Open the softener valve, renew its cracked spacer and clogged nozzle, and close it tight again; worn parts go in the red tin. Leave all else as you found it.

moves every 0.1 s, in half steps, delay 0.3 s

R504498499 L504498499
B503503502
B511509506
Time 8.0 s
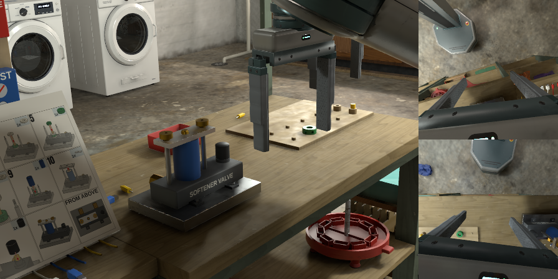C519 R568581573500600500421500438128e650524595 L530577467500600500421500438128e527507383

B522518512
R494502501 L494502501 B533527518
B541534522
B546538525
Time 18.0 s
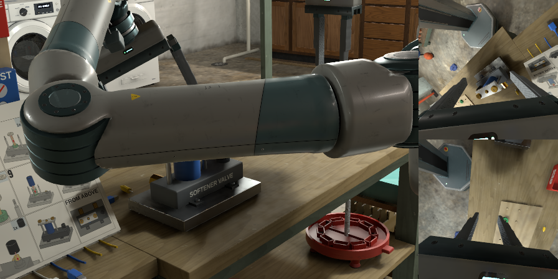C519 R571578603500600500427500568056e653522623 L477578506535591521410539480128e457552411

L493492550487508528500e502440584
L491492545487506528500e506444578
L491490539487504526500e507448569
L490490533489504524500e509454561
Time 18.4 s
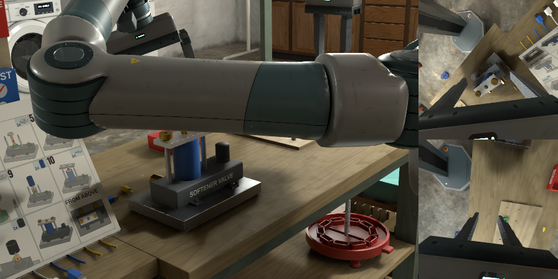C519 R571578603500600500427500568056e653522623 L477577515523597511404525484128e456542425

L491490527490502522500e510458555
L492492523492502519500e510468547
L493492517493500515500e508474534
L493494513496500511500e507480528
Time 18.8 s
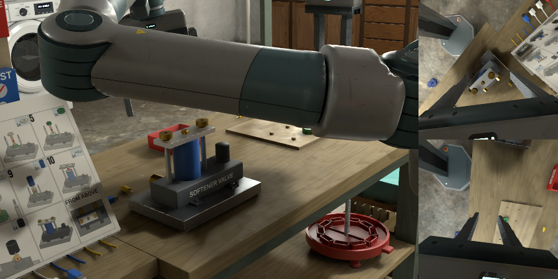C519 R571578603500600500427500568056e653522623 L475576521510599504402510485128e457534436

L497494507497500507500
L497496504499500506500
hold
L500498498
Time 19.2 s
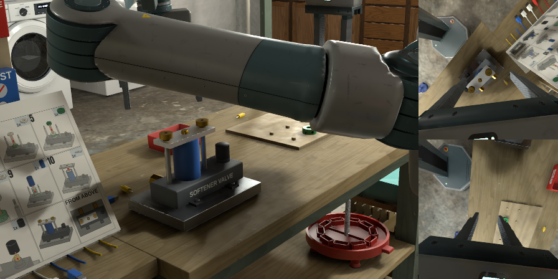C519 R571578603500600500427500568056e653522623 L474575524502600500401502485128e458529442

hold
hold
hold
hold
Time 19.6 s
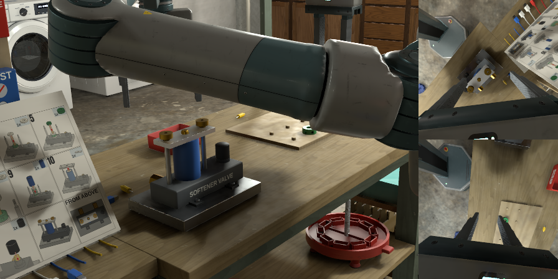C519 R571578603500600500427500568056e653522623 L474575525500600500401500485128e459528443

L503498496
L503496496
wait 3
L503500496
L503512496
L503530496500500500460
L503556496500500500460
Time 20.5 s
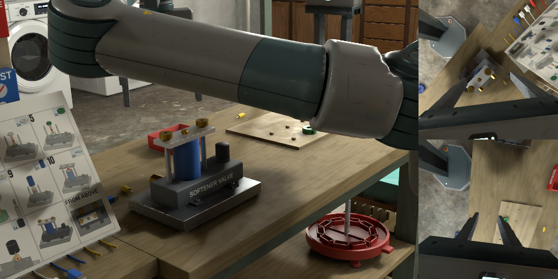C519 R571578603500600500427500568056e653522623 L474575525500600500401500485128e459528443

L502576498500500500460
L502582498500500500460
L502574498500500500460
L502556498
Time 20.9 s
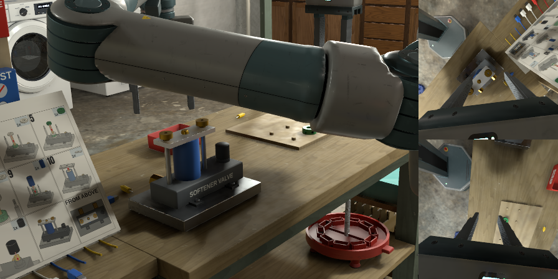C519 R571578603500600500427500568056e653522623 L474580524500600500401500485086e458530443

L503538496
L501520496
L500510498
hold
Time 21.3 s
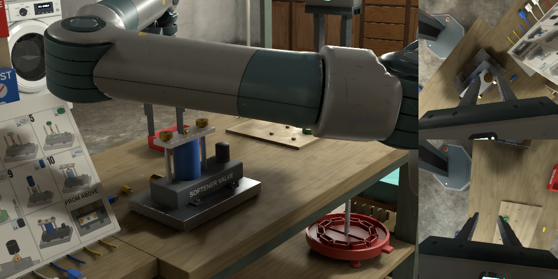C519 R571578603500600500427500568056e653522623 L474591525500600500401500485046e457536442

L502500498500500500460
L502498498500500500460
L502498498500500500460
L502498498500500500490
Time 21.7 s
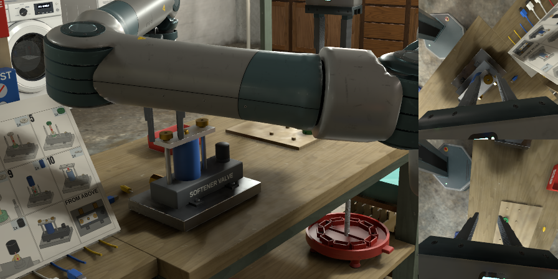C519 R571578603500600500427500568056e653522623 L474593524500600500401500485046e457538442

L502498498500500500490
L502498498500500500490
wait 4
L502496498500484500500e500494498
L502496498500464500500
L502496498500424500500
L502496498500390500500
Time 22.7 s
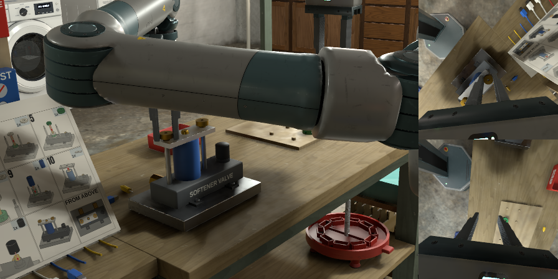C519 R571578603500600500427500568056e653522623 L474593525500600500401500485027e457538442

L500496498500366500500e502486500
L500496498500356500500
L500496498500350500500
L500496498500348500500e502482498
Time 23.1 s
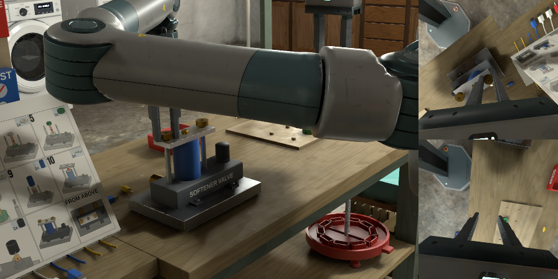C519 R571578603500600500427500568056e653522623 L474593525500600500410500456027e457537442

L500496498500348500500
L501496496500348500500
L501496496500348500500
L501496496500348500500e504482501
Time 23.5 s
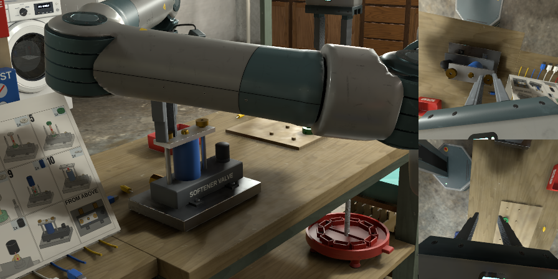C519 R571578603500600500427500568056e653522623 L475593525500600500468500405027e457534441

L501496496500348500500
L501496496500348500500
L501496496500348500500e504482501
L501496496500348500500
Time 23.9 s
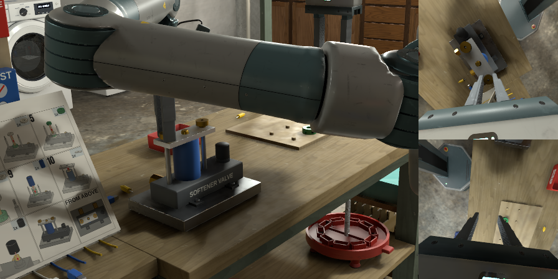C519 R571578603500600500427500568056e653522623 L474593525500600500547500412027e458532441

L501496494500348500500e506476501
L501496494500348500500
L501496494500348500500
L501496494500348500500
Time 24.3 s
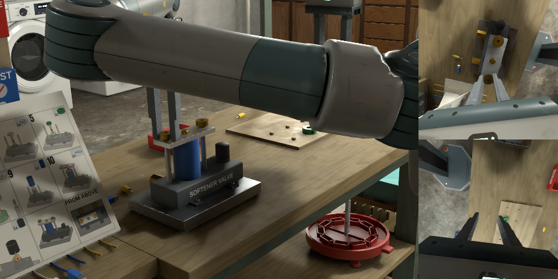C519 R571578603500600500427500568056e653522623 L474593525500600500596500473027e458529441

L503496494500348500500e506476501
L503498494500348500500
L503498494500348500500
L503498494500348498500e507476503
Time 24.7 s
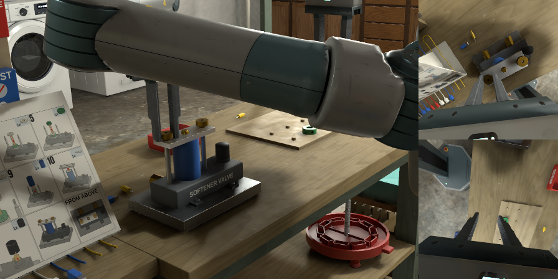C519 R571578603500600500427500568056e653522623 L474593525500600500585500552027e459526440

L503498494500348498500
L503498496500348498500
L503498496500348498500
L503498496500354498500e509474506
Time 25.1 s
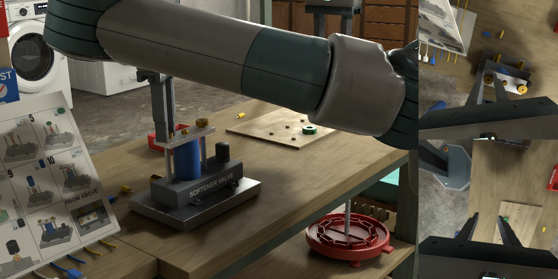C519 R571578603500600500427500568056e653522623 L474593525499600500521500598027e460522440

L503498496500392500500
hold
hold
hold
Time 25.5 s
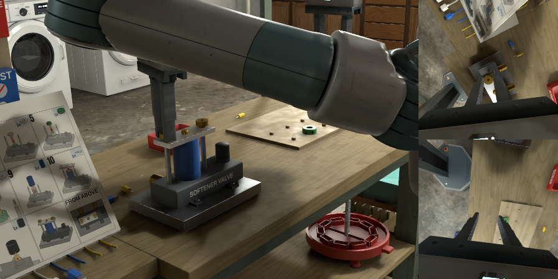C519 R571578603500600500427500568056e653522623 L474593525500600500443500582027e461518440

hold
L503498496500498500500
hold
hold
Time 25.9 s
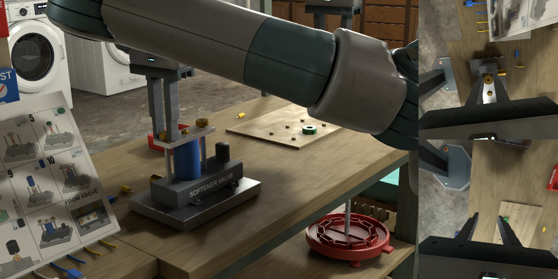C519 R571578603500600500427500568056e653522623 L474593525500600500424500564027e462516440

L503498496500500500511
hold
hold
hold
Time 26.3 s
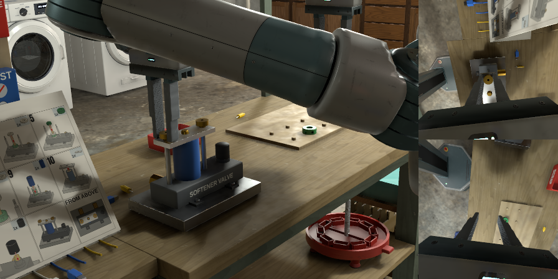C519 R571578603500600500427500568056e653522623 L474593525500600500423500564030e462516440

L500498500500508500500
L502498500500544500500
L502498498500586500500
L500498498500620500500
L501500496500636500500
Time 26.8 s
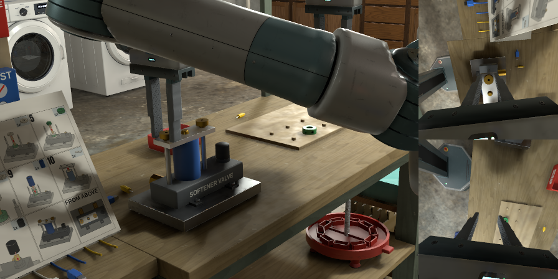C519 R571578603500600500427500568056e653522623 L474593524500600500423500564038e462516440

L500498498500644500500e493526505
L500498498500646500500
L500498498500646500500
L502498498500646500500
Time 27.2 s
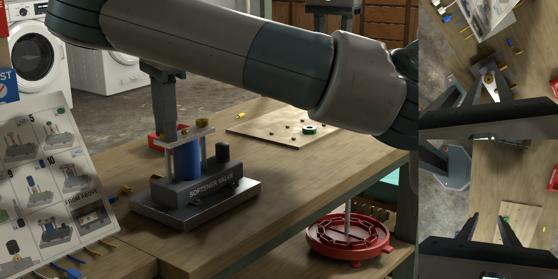C519 R571578603500600500427500568056e653522623 L474593524500600500466500594038e461519440

L502500498500646500500e493522503
L500500498502646500500
L500498498502646500500
L500498498500646500500
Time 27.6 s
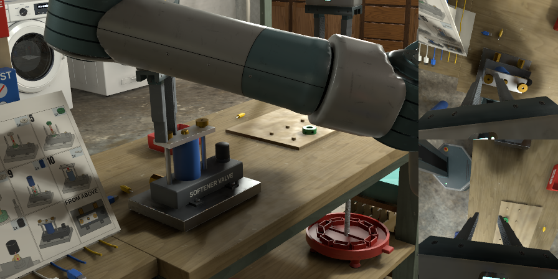C519 R571578603500600500427500568056e653522623 L474593524500600500542500591038e460523440

L500498498500646500500e495520505
L500498498500646500500
L502498498502646500500
L503498496502646500500
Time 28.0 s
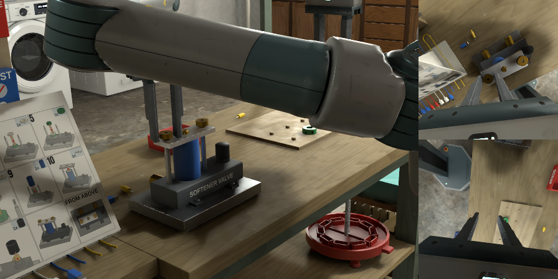C519 R571578603500600500427500568056e653522623 L474593524500600500594500534038e459526440

L502500498500646500500e497520507
L500500498500646500500
L500498498500648500500
L502498498500648500500e497518506
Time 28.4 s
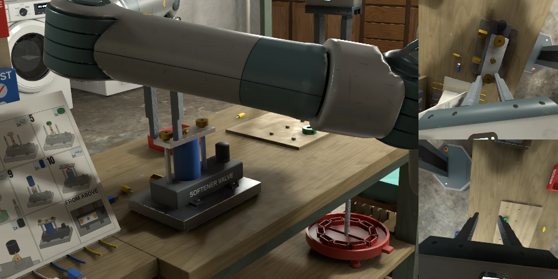C519 R571578603500600500427500568056e653522623 L474593525500600500591500458038e458529440

L502498498500646500500
L500498498500646500500
L500500498500646500500e497516504
L500500498502646500500
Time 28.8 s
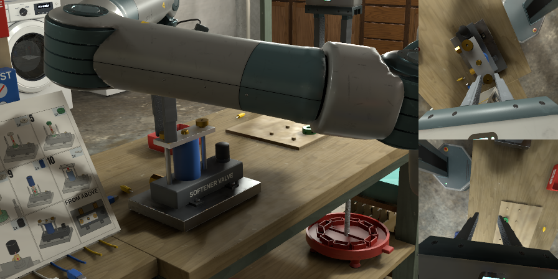C519 R571578603500600500427500568056e653522623 L474593525500600500534500406038e457532441

L502498498502646500500
L503498496500646502500
L502498498500646502500e499514508
L500498498500640502500
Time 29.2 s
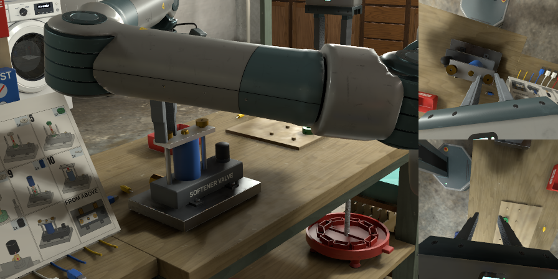C519 R571578603500600500427500568056e653522623 L474593525501600500458500409038e457535441

L500498498500604500500
hold
L500498498500526500500
L502498498500508500462
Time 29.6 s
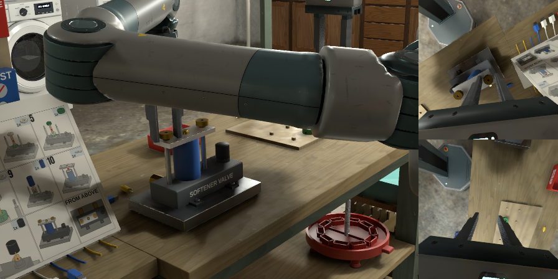C519 R571578603500600500427500568056e653522623 L474593524500600500406500465038e457537442

L502498498
hold
hold
L502498498500498500500
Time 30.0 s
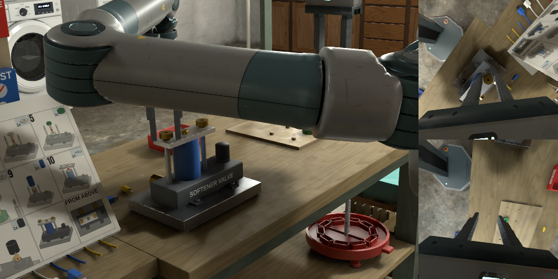C519 R571578603500600500427500568056e653522623 L474593524500600500400500491027e457538442

L502498498500484500500
L502498498500462500500
L502498498500424500500
L502498498500390500500e502486500
L500498498500366500500
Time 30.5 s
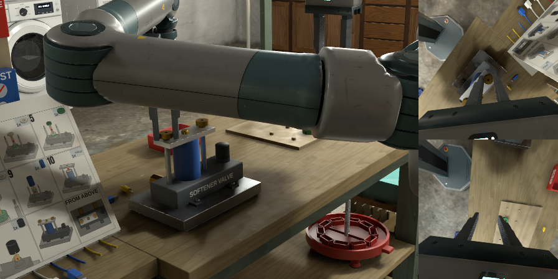C519 R571578603500600500427500568056e653522623 L474593524500600500401500487027e457538442

L500498498500354500500
L500498498500348500500
L500498498500346500500e502484498
L500498498500346500500
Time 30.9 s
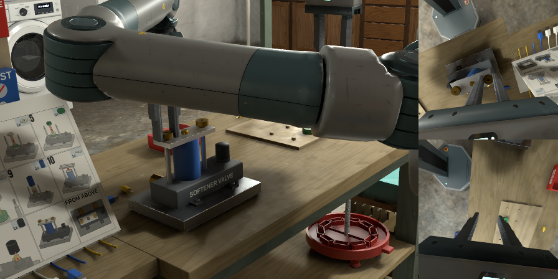C519 R571578603500600500427500568056e653522623 L474593525500600500423500436027e457536441

L500498498500346500500
L501498496500348500500e504480501
L501498496500348500500
L501498496500346500500
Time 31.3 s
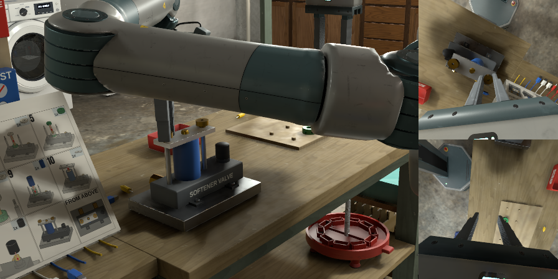C519 R571578603500600500427500568056e653522623 L475593525500600500494500400027e457534441

L501498496500346500500
L501498496500346498500e504482501
L501498496500346498500
L501498494500346498500
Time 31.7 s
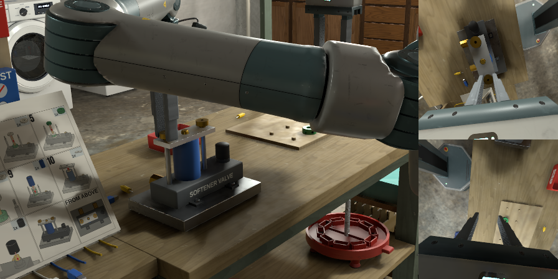C519 R571578603500600500427500568056e653522623 L474593525500600500569501428027e458531441

L501498494498346498500e506478503
L501498494498346498500
L503498494498346500500
L503498494498346500500
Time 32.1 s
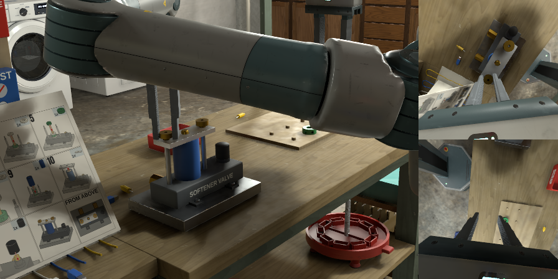C519 R571578603500600500427500568056e653522623 L474593525500600501600500502027e458528440

L503498494500346500500e507478505
L503498494500346498500
L503498494500346498500
L503498494500348498500e507476505
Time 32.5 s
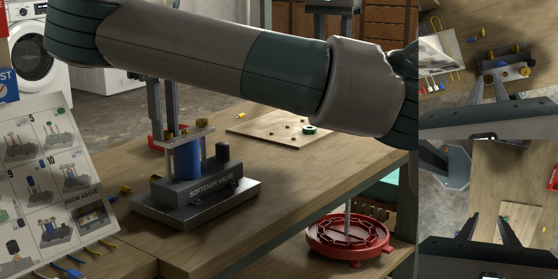C519 R571578603500600500427500568056e653522623 L474593525500600500567500575027e459524440

L503498496500348498500
L503498496500348498500
L503498496500354498500
L503498496500392500500
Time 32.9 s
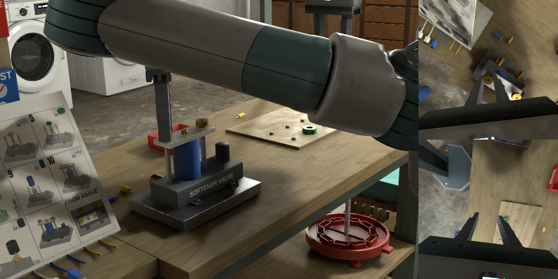C519 R571578603500600500427500568056e653522623 L474593525500600500491500600027e460521440

L503498496500436500500
hold
hold
hold
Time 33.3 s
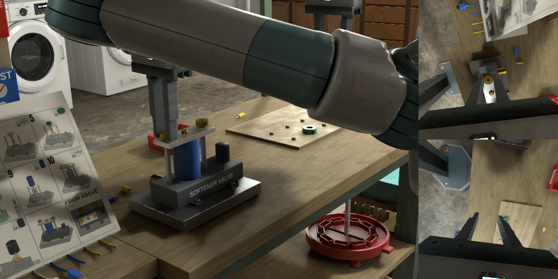C519 R571578603500600500427500568056e653522623 L474593525500600500428500569027e461517440

hold
L503498496500500500512
hold
hold
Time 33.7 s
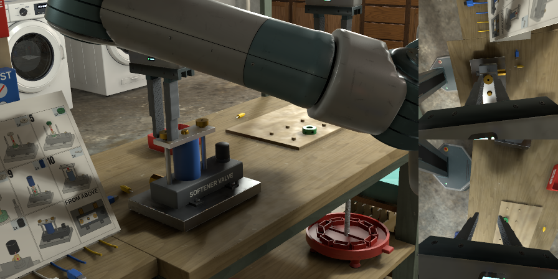C519 R571578603500600500427500568056e653522623 L474593525500600500423500564027e461517440

hold
L500500500500508500500e502498509
L502500500500544500500e500504508
L502498498500586500500
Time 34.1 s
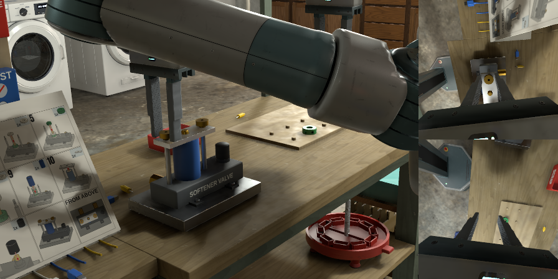C519 R571578603500600500427500568056e653522623 L474593524500600500423500564039e461517440

L502498498500620500500
L501498496500636500500
L500498498500644500500
L500498498500646500500e493522505
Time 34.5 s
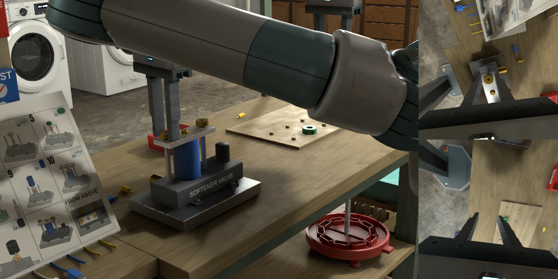C519 R571578603500600500427500568056e653522623 L475593525500600500442500581039e462517440

L500498498500646500500
L500498498500646500500
L500500498502646500500
L500500498502646500500
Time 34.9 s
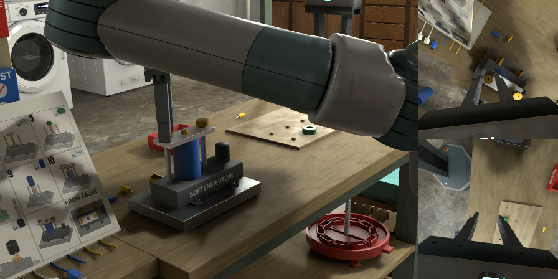C519 R571578603500600500427500568056e653522623 L474593524500600500514500599039e460521440

L500500498502646500500e495522505
L503498496500646500500
L502498498500646500500
L502498498500646500500
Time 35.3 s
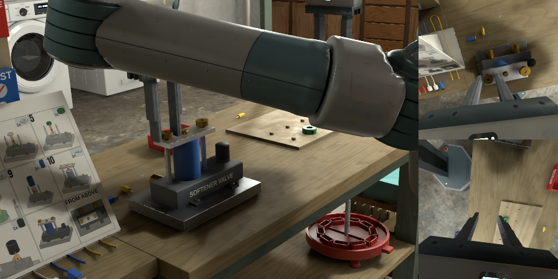C519 R571578603500600500427500568056e653522623 L474593525500600500580500560039e459525440

L500498498500646500500e495520503
L500498498502646500500
L500498498502646500500
L502498498500646500500
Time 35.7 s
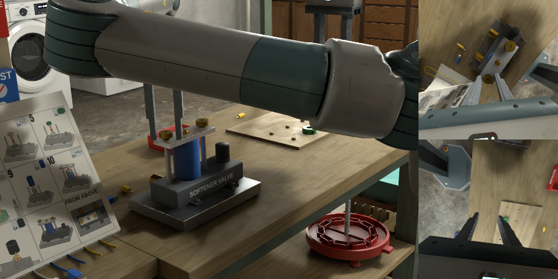C519 R571578603500600500427500568056e653522623 L474593525500600500599500486039e458528441

L502498498500648500500e497516506
L502500498500648500500
L500498498500646500500
L500498498500646500500
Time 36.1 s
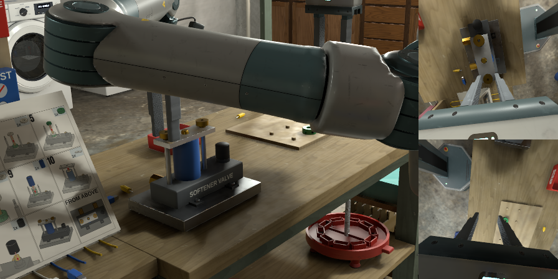C519 R571578603500600500427500568056e653522623 L474593524500600500561500420039e458531440

L500498498500646500500e497516504
L502500498500646500500
L502498498502646500500
L503498496502646502500
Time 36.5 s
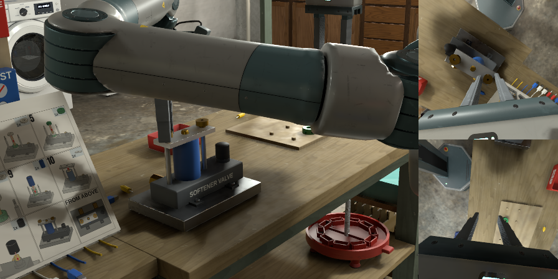C519 R571578603500600500427500568056e653522623 L474593525500600500486500401039e457534441

L501498496502646500500e499512506
L500500498500640502500
L500498498500604500500
hold
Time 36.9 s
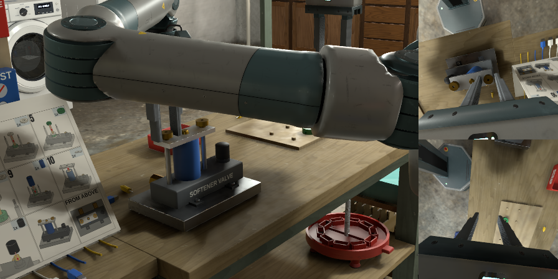C519 R571578603500600500427500568056e653522623 L475593524500600500420500440039e457536441

L500498498500526500500
L500498498500508500462
hold
hold
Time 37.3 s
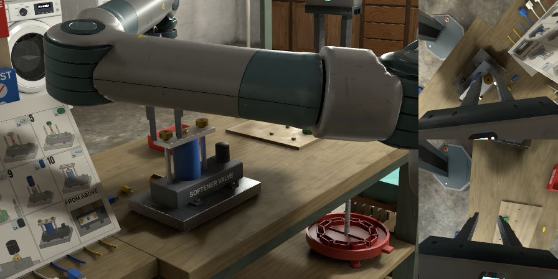C519 R571578603500600500427500568056e653522623 L474593525501600500401501489039e457537442

hold
L502498498500498500500
L502498498500484500500
L502498498500462500500
L502498498500424500500
L502498498500390500500
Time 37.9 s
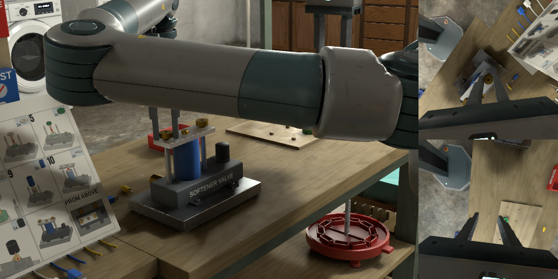C519 R571578603500600500427500568056e653522623 L474593524501600500400501491027e457537442

L500498498500366500500e502486500
L500498498500354500500
L500498498500348500500
L500498498498346500500e504482503
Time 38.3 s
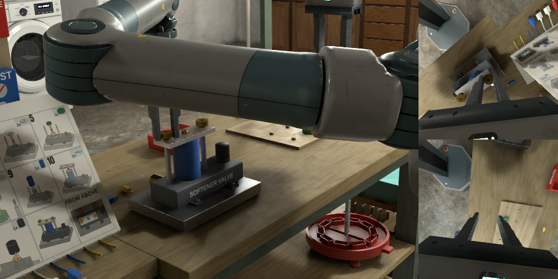C519 R571578603500600500427500568056e653522623 L474593525501600500408501460027e457537441

L500498498498346500500
L500498498498346500500
L501498496500346500500
L501498496500346500500e504480501
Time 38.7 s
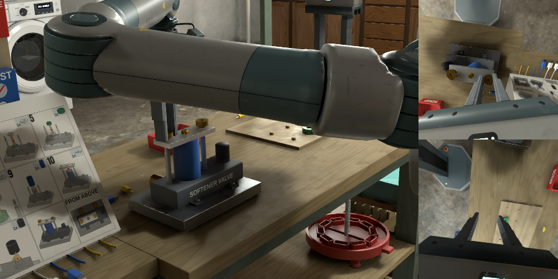C519 R571578603500600500427500568056e653522623 L475593525500600500464501407027e457535441

L501498496500348500500
L501498496500348500500
L501498496498346500500
L501498496498346500500e505478505
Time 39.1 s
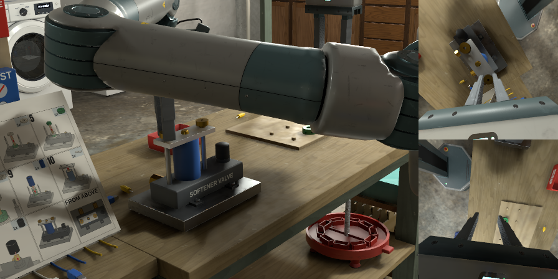C519 R571578603500600500427500568056e653522623 L475593525500600500544500410027e458532441

L501498494498346500500
L501498494500346500500
L501498494500346500500
L501498494500346498500e506478501
